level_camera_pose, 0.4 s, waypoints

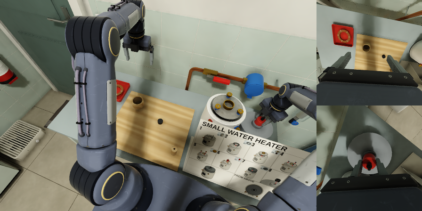R 535 711 395, 0 100 0, 28 0 -96, 40. L -91 500 607, 0 100 0, 96 0 -27, 110. Base. Head 20 56. Camera 812, 0 83 56, 100 0 0
R634678349500600500528500404040 L477625402500600500596500473110 B500500500 E500500

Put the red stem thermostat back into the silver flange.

R630651349500600500528500404027 E499500
